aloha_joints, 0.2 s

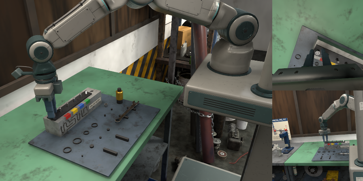R joints -34 65 19 58 -19 59 -158, 552 477 97, -1 0 -100, 51 -86 0, 22. Torso joints 592. Base. Camera -16 968 556, 40 -79 -47, -89 -45 0
[-0.596, 1.134, 0.337, 1.013, -0.339, 1.038, -2.756, 0.20, 0.592, 0.000, 0.000, 0.000]

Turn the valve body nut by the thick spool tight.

[-0.596, 1.135, 0.340, 1.012, -0.340, 1.038, -2.763, 0.20, 0.592, 0.000, 0.000, 0.000]
